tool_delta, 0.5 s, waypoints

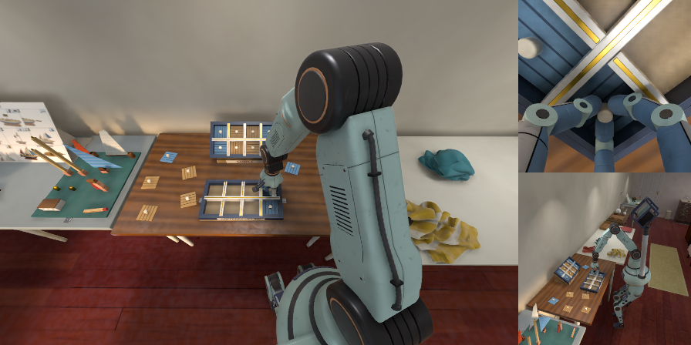R 50 684 388, 0 100 0, -26 0 96, 9, tips 0 -12 146, 11 6 146, -12 7 146. Base. Camera 713, 0 82 58, 100 0 0

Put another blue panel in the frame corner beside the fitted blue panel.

R500500500500500500513t500492500i506504500m494504500
